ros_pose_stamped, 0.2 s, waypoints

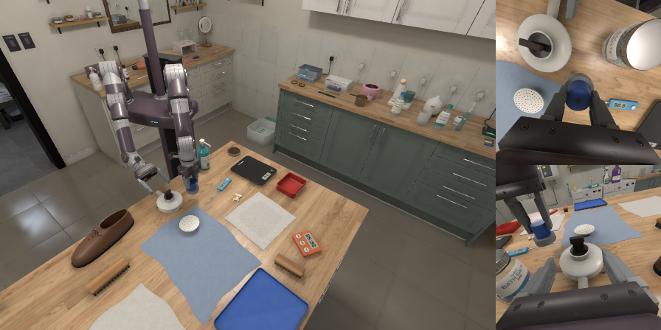R 469 263 87, 36 88 -31, 93 -38 0, 86. L 428 414 116, -1 -1 -100, -96 28 0, 43. Base. Camera 1187 881 960, -74 -19 -65, -28 96 3
right_pose: {position: {x: 0.4689, y: 0.2630, z: 0.0870}, orientation: {x: -0.670, y: -0.452, z: -0.489, w: 0.327}}
right_gripper: {position: 0.0860}
left_pose: {position: {x: 0.4277, y: 0.4137, z: 0.1162}, orientation: {x: 0.600, y: -0.800, z: 0.002, w: 0.007}}
left_gripper: {position: 0.0426}
base: {forward: 0.0000, left: 0.0000, turn_left: 0.000}

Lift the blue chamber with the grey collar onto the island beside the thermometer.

right_pose: {position: {x: 0.4687, y: 0.2633, z: 0.0870}, orientation: {x: -0.670, y: -0.452, z: -0.489, w: 0.327}}
left_pose: {position: {x: 0.4173, y: 0.4279, z: 0.0838}, orientation: {x: 0.415, y: -0.910, z: 0.001, w: 0.003}}
left_gripper: {position: 0.0327}
base: {forward: 0.0002, left: 0.0000, turn_left: 0.000}
